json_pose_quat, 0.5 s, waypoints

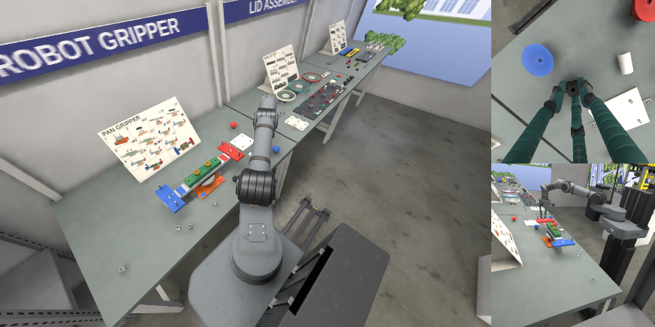R 455 -543 18, 0 0 -100, -21 98 0, 29. Base. Camera -7 113 793, 44 -47 -77, -73 -69 0
{"arm": {"position": [0.455, -0.543, 0.018], "rotation": [0.002, 0.105, -0.995, 0.001], "gripper": 0.029}, "base": [0.000, 0.000, 0.000]}

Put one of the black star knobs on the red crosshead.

{"arm": {"position": [0.460, -0.526, 0.047], "rotation": [0.002, 0.149, -0.989, 0.001], "gripper": 0.018}}
